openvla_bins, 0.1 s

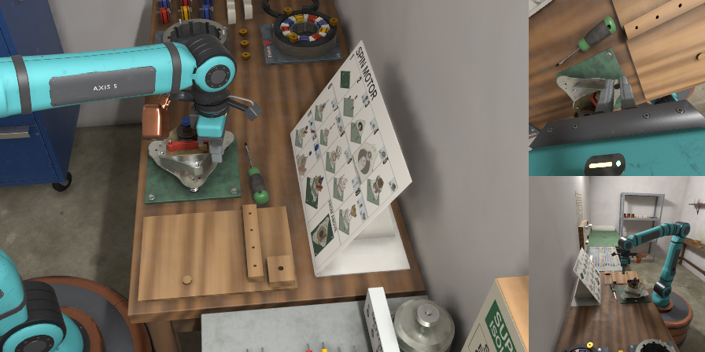R -97 -47 1232, 2 69 72, -10 72 -69, 13. Camera 1801, -1 -69 -73

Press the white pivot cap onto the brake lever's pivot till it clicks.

114 117 127 128 128 128 0
